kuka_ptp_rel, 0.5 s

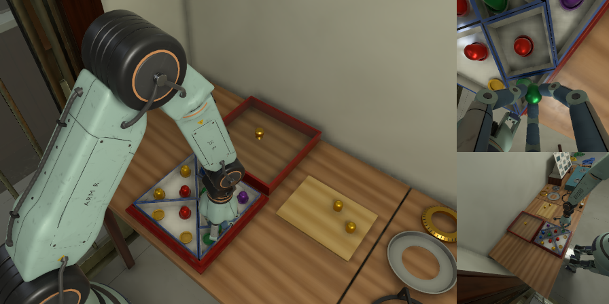R joints 7 27 128 15 20 68, 343 -28 74, -4 7 -100, 1 -100 -7, 21, tips 0 -18 146, 16 9 147, -17 10 146. Torso joints 276. Base. Camera -8 -378 920, 50 44 -75, 65 -76 -1

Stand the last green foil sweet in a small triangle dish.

PTP_REL {A1 -1.79, A2 2.19, A3 2.72, A4 2.47, A5 -4.87, A6 -0.48}
GRIP(6.1)
